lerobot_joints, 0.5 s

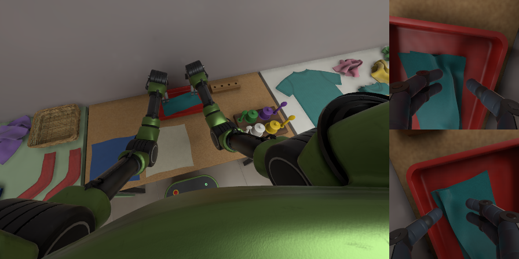R joints -7 26 79 -11 -66 -164, 691 -161 65, 0 0 -100, -99 14 0, 35, tips 0 -26 145, 12 25 147, -12 25 147. L joints -21 30 73 -16 -66 -156, 681 25 63, 0 0 -100, 100 3 0, 35, tips 0 27 145, 12 -25 147, -12 -25 147. Torso joints 612. Base. Camera 94 -16 795, 40 -10 -91, -25 -97 0
{"right_j1.pos": -7.4, "right_j2.pos": 26.5, "right_j3.pos": 79.0, "right_j4.pos": -10.8, "right_j5.pos": -66.4, "right_j6.pos": -163.8, "right_grip.pos": 27, "right_thumb_x.pos": 0.0, "right_thumb_y.pos": -26.5, "right_thumb_z.pos": 145.4, "right_index_x.pos": 11.5, "right_index_y.pos": 25.5, "right_index_z.pos": 146.7, "right_middle_x.pos": -11.5, "right_middle_y.pos": 25.2, "right_middle_z.pos": 146.7, "left_j1.pos": -20.5, "left_j2.pos": 29.9, "left_j3.pos": 73.1, "left_j4.pos": -15.6, "left_j5.pos": -65.7, "left_j6.pos": -156.0, "left_grip.pos": 27, "left_thumb_x.pos": 0.0, "left_thumb_y.pos": 26.6, "left_thumb_z.pos": 145.3, "left_index_x.pos": 11.5, "left_index_y.pos": -25.0, "left_index_z.pos": 146.7, "left_middle_x.pos": -11.5, "left_middle_y.pos": -25.1, "left_middle_z.pos": 146.6, "t1.pos": 612.1, "forward.pos": 0.0, "left.pos": 0.0, "turn_left.pos": 0.0}

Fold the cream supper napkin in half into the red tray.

{"right_j1.pos": -8.7, "right_j2.pos": 23.3, "right_j3.pos": 92.8, "right_j4.pos": -10.5, "right_j5.pos": -77.4, "right_j6.pos": -165.1, "right_grip.pos": 36, "right_thumb_x.pos": 0.0, "right_thumb_y.pos": -31.5, "right_thumb_z.pos": 145.4, "right_index_x.pos": 11.5, "right_index_y.pos": 30.4, "right_index_z.pos": 146.7, "right_middle_x.pos": -11.5, "right_middle_y.pos": 30.8, "right_middle_z.pos": 146.8, "left_j1.pos": -21.0, "left_j2.pos": 26.8, "left_j3.pos": 87.0, "left_j4.pos": -14.8, "left_j5.pos": -76.6, "left_j6.pos": -158.7, "left_grip.pos": 36, "left_thumb_x.pos": 0.0, "left_thumb_y.pos": 31.4, "left_thumb_z.pos": 145.3, "left_index_x.pos": 11.5, "left_index_y.pos": -30.7, "left_index_z.pos": 146.7, "left_middle_x.pos": -11.5, "left_middle_y.pos": -30.7, "left_middle_z.pos": 146.6, "t1.pos": 612.0, "forward.pos": 0.0, "left.pos": 0.1, "turn_left.pos": 0.0}
